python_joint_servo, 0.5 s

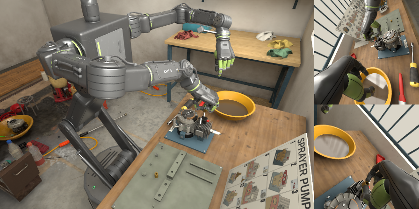R joints 99 17 -109 97 60 -53 71, 518 42 961, 0 4 -100, 91 42 2, 2, tips 18 34 106, 19 57 108, 7 45 63, -10 43 55, -22 42 51. L joints 96 66 -92 96 112 -62 -33, 493 274 1030, 0 1 -100, -51 86 1, 19, tips 15 -23 124, 15 -71 126, 6 -43 74, -10 -40 66, -21 -39 60. Torso joints 436. Base. Camera 671 -605 1476, -41 69 -60, 87 49 -2
right.servo_j([1.728, 0.303, -1.894, 1.697, 1.049, -0.919, 1.236])
right.gripper.move(0.002)
right.move_thumb(0.018, 0.034, 0.106)
right.move_index(0.019, 0.057, 0.108)
right.move_middle(0.007, 0.045, 0.063)
right.move_ring(-0.010, 0.043, 0.055)
right.move_little(-0.022, 0.042, 0.051)
left.servo_j([1.678, 1.146, -1.604, 1.680, 1.954, -1.075, -0.584])
left.gripper.move(0.019)
left.move_thumb(0.015, -0.023, 0.124)
left.move_index(0.015, -0.071, 0.126)
left.move_middle(0.006, -0.043, 0.074)
left.move_ring(-0.010, -0.040, 0.066)
left.move_little(-0.021, -0.039, 0.060)
torso.move(0.436)
base.move(0.000, 0.000, 0.000)

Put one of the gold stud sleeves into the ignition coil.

right.servo_j([1.721, 0.301, -1.896, 1.695, 1.041, -0.917, 1.239])
right.gripper.move(0.000)
right.move_thumb(0.017, 0.037, 0.105)
right.move_index(0.019, 0.053, 0.105)
right.move_middle(0.007, 0.045, 0.062)
right.move_ring(-0.010, 0.044, 0.055)
right.move_little(-0.021, 0.042, 0.051)
left.move_little(-0.021, -0.039, 0.059)
